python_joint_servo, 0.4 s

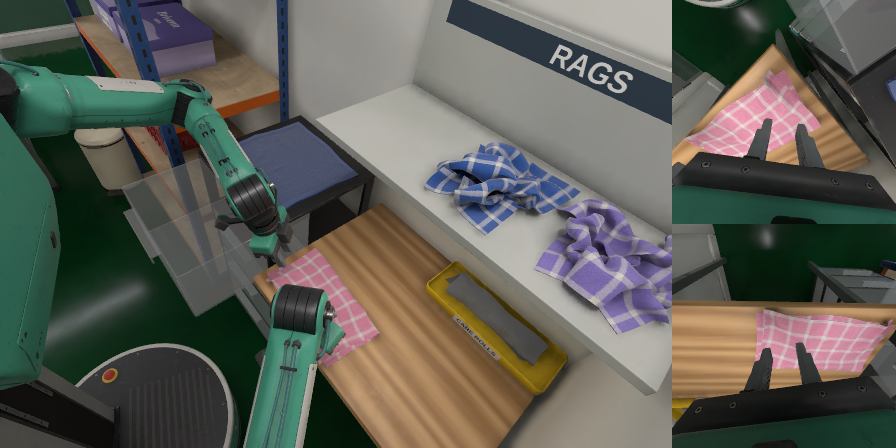R joints 37 31 -52 116 42 -94 28, 530 -105 894, 26 17 -95, -53 85 0, 32. L joints 60 37 -81 119 49 -87 47, 506 102 894, 28 -5 -96, 52 85 11, 32. Torso joints 691. Base. Camera 400 -368 1575, 29 59 -76, 94 -34 9
right.servo_j([0.647, 0.541, -0.901, 2.019, 0.727, -1.641, 0.489])
right.gripper.move(0.032)
left.servo_j([1.046, 0.639, -1.422, 2.070, 0.849, -1.518, 0.828])
left.gripper.move(0.032)
torso.move(0.691)
base.move(0.000, 0.000, 0.000)

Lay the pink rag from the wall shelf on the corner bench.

right.servo_j([0.648, 0.541, -0.900, 2.020, 0.729, -1.643, 0.489])
left.servo_j([1.131, 0.627, -1.468, 2.000, 0.969, -1.497, 0.501])
torso.move(0.690)
